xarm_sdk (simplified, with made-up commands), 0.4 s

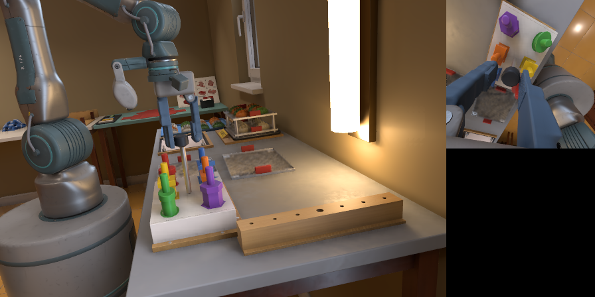R 295 -205 181, -2 2 -100, -100 2 2, 43. Base. Camera 197 -886 336, 28 92 -26, 94 -32 -11
arm.set_servo_cartesian([294.8, -204.8, 181.1, 179.0, 1.1, -91.4])
arm.set_gripper_position(405)
base.move(0.0, 0.0, 0.0)

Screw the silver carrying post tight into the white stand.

arm.set_servo_cartesian([297.2, -207.6, 181.0, 178.9, 1.3, -83.8])
arm.set_gripper_position(27)
base.move(0.0, -0.1, 0.0)
